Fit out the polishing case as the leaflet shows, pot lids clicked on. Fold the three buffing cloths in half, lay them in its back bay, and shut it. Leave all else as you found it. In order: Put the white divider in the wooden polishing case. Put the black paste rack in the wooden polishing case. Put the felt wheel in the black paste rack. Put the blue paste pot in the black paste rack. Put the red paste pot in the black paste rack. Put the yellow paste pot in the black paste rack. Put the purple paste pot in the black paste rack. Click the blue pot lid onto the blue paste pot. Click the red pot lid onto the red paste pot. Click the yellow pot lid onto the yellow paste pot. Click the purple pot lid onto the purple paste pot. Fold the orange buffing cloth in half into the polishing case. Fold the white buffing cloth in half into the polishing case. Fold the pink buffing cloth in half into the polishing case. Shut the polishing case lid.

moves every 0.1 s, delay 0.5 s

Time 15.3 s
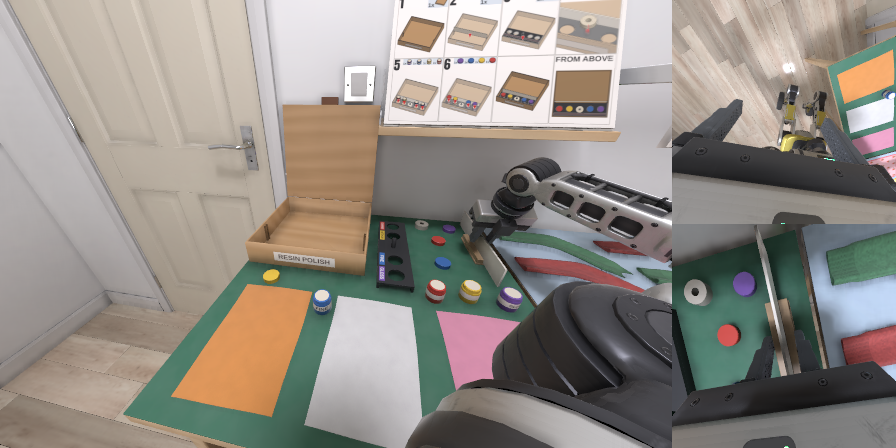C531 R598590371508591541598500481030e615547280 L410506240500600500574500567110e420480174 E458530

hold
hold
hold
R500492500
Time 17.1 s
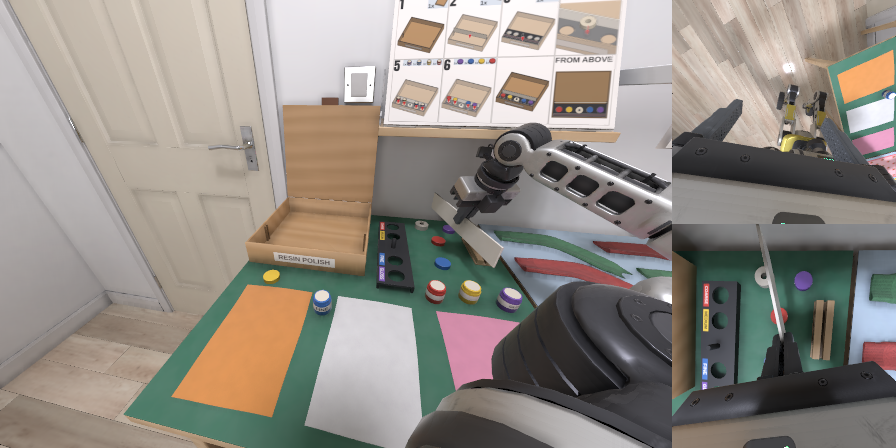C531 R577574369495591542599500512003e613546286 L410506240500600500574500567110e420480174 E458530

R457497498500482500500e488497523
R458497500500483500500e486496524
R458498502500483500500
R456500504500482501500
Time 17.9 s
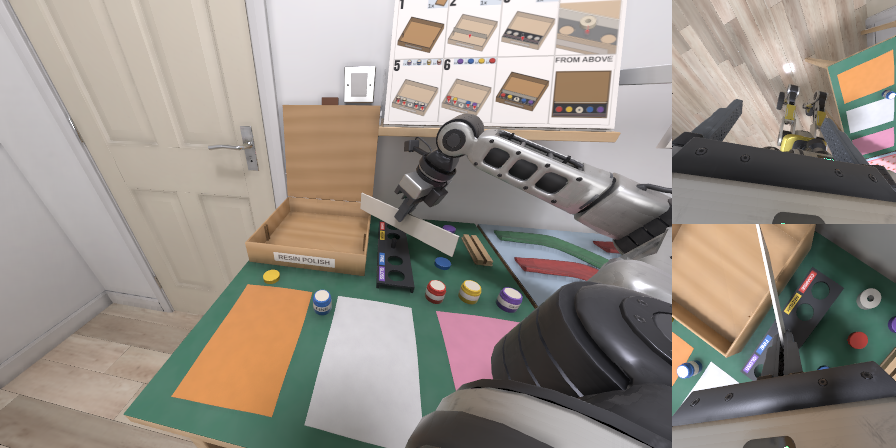C530 R539571367474591533578500562003e605543304 L411506240500600500574500567110e420480174 E458530

R455503509500483500500
R455503510500482501500
R457503509500483501500
R466503507500487500500
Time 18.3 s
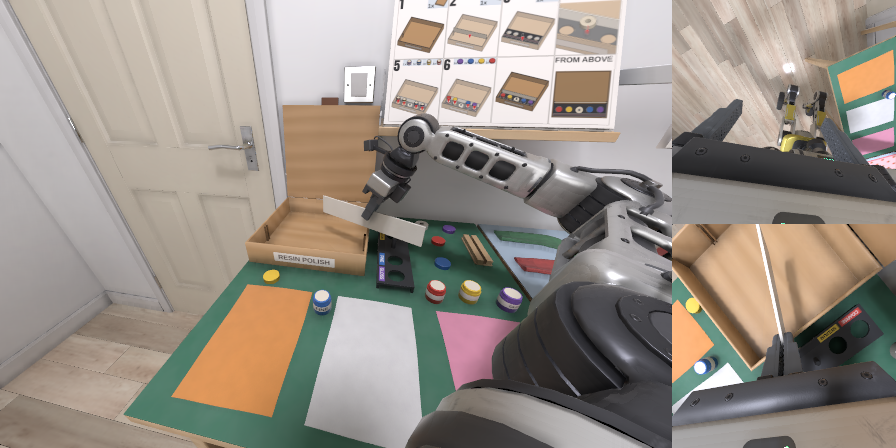C531 R519571370465591524558501582003e595541317 L410506240500600500574500567110e420480174 E458530

R477501504501491500500e479495509
R489500502501495500500
R497499501
hold
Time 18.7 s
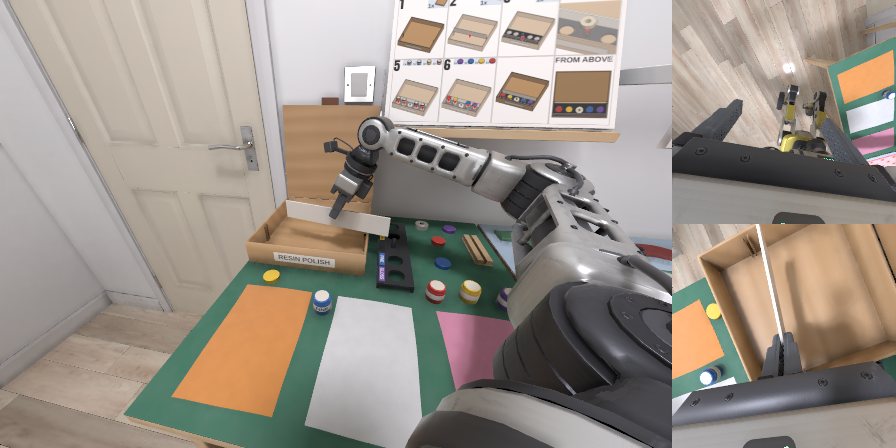C531 R498572374460591513533501594003e579539328 L410506240500600500574500567110e420480174 E458530

hold
hold
R500502500
R499505500
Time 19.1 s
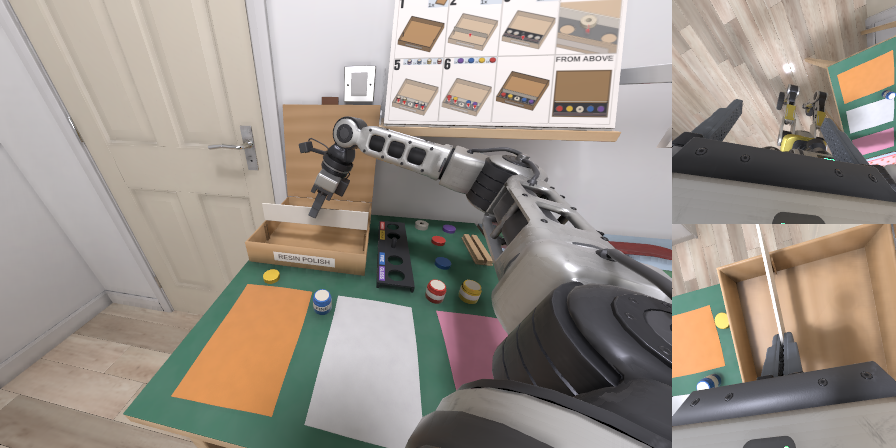C531 R487573376458591508518500598003e569538333 L410506240500600500574500567110e420480174 E458530

R499506500
R500505500
R500505500
R500506500
R500506500
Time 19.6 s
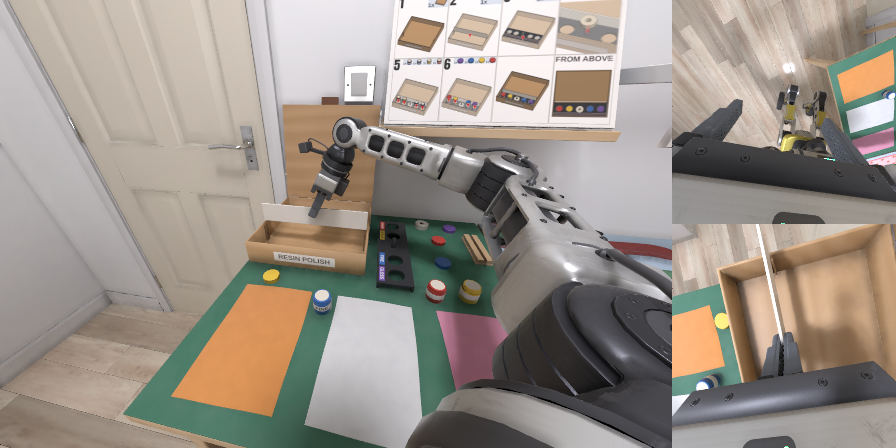C531 R487573376458591508518500598003e569538333 L410506240500600500574500567110e420480174 E458530

R500505500
R500505500
R500506500
R501507500
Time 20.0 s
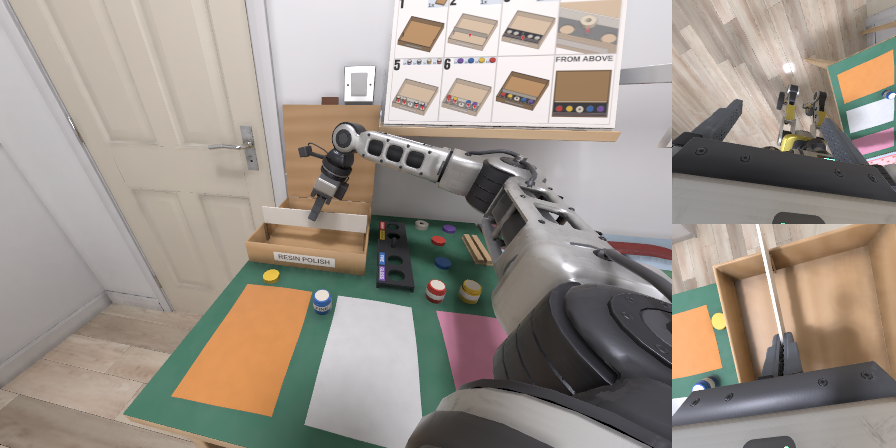C531 R487576376458591508518500598003e569538333 L410506240500600500574500567110e420480174 E458530

R500506500
R500505501
R500505501
R500506500
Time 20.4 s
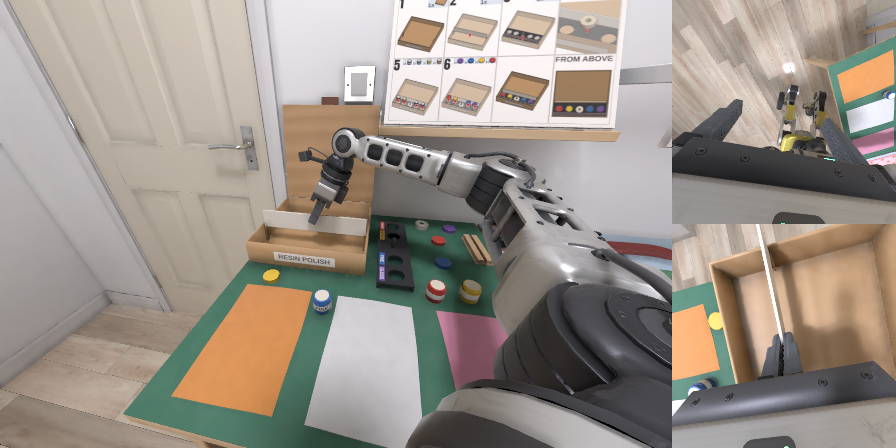C530 R487578376458591508518500598003e570539333 L410506240500600500574500567110e420480175 E458530

R500506500
R500506501
R500505501
R500506501
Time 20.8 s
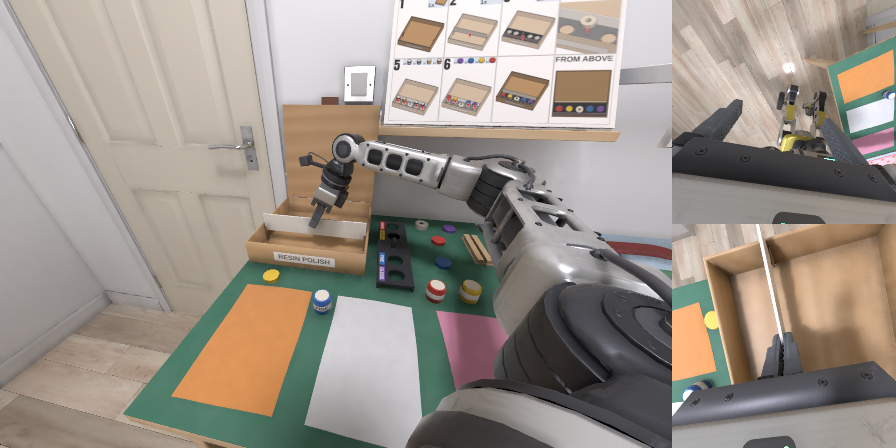C530 R487581376458591508518500598003e570540333 L410506240500600500574500567110e420480175 E458530

R500506500
R501506500
R501506501
R500506501
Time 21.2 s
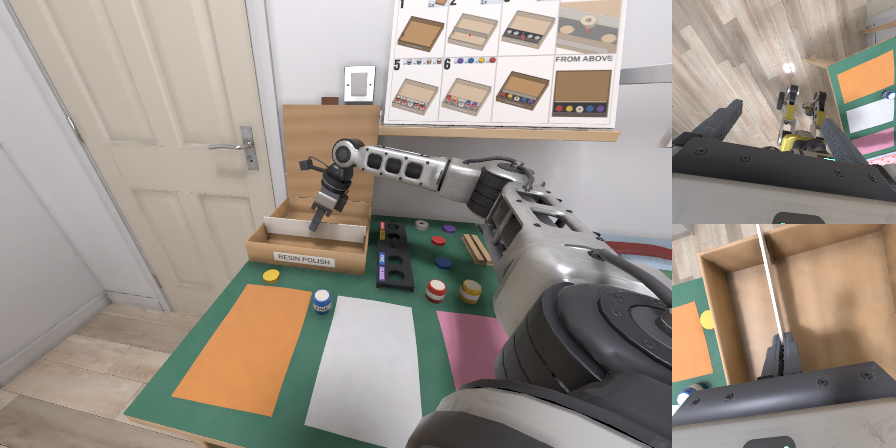C530 R487583376458591508518500598003e570541333 L410506240500600500574500567110e420480175 E458530

R500506501
R500506501
R500506501
R500506501
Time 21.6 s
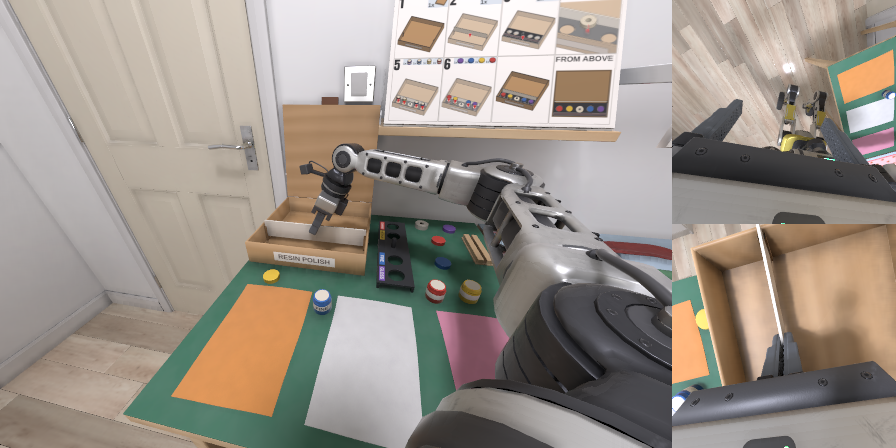C531 R487586376458591508518500598003e571541333 L410506240500600500574500567110e420480174 E458530

R500506501
hold
R500501501
hold
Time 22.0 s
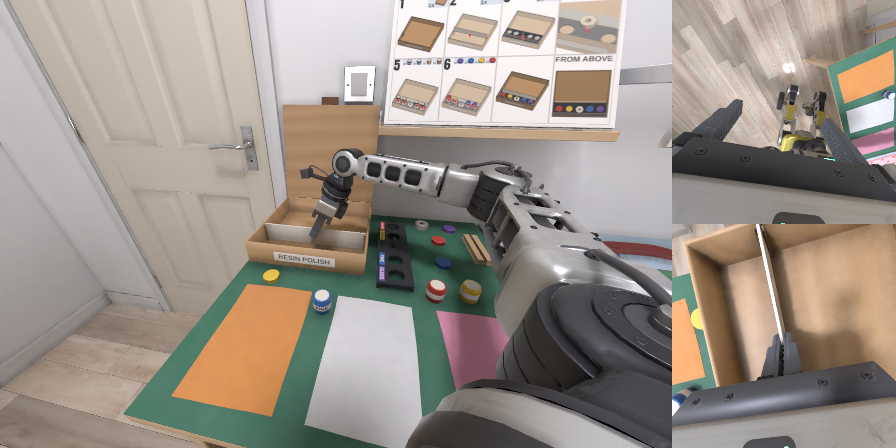C530 R487588376458591508518500598003e571542333 L410506240500600500574500567110e420480175 E458530

hold
hold
hold
hold
R500500500
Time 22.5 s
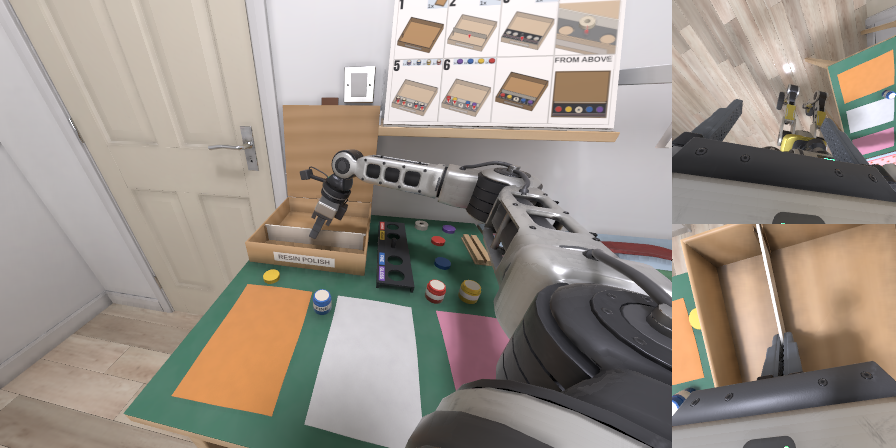C530 R487589376459591508518500598003e570542333 L410506240500600500574500567110e420480175 E458530

hold
hold
hold
R500500500500500500525
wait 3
R500497500
R500488500
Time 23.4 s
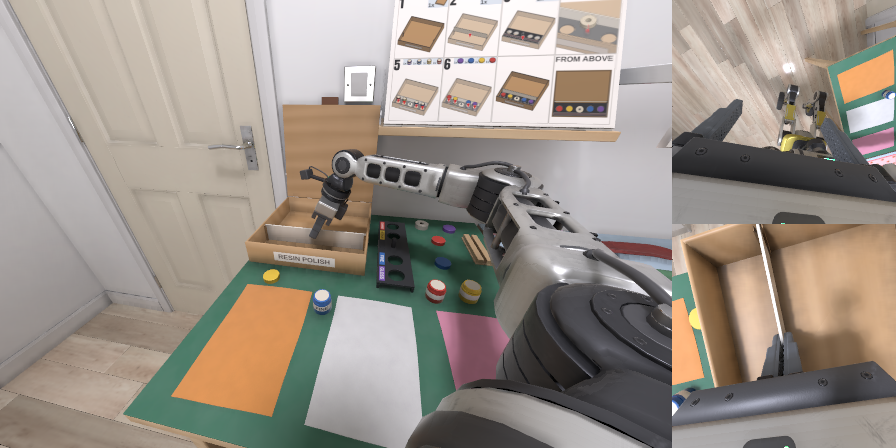C530 R487589376459591508518500598003e570542333 L410506240500600500574500567110e420480175 E458530

R501478500
R504470499500500501500
R507470498500503500500
R510480498500510500500
